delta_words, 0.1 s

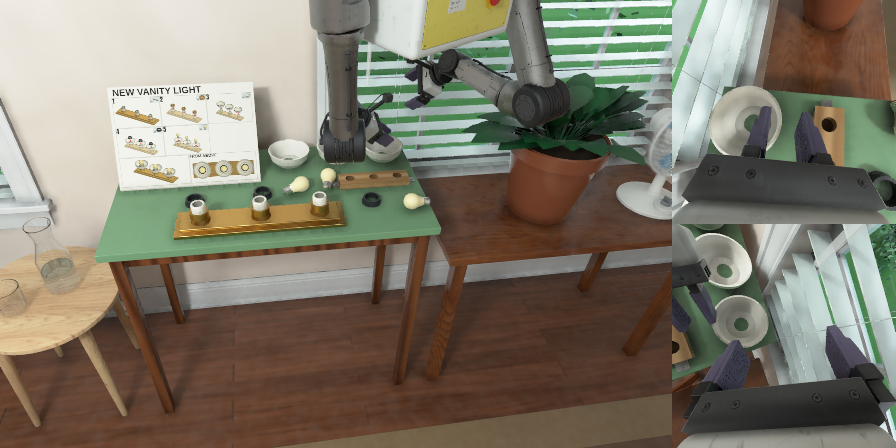R 250 644 1460, -60 67 44, 4 -53 85, 94. L 172 756 1367, 73 63 25, 15 21 -97, 32. Base. Camera 874, 1 63 78, 100 -2 0

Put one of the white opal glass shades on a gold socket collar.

R right 0 tipaway 0 L right 2 down 16 away 1 tipaway 0 B500500500
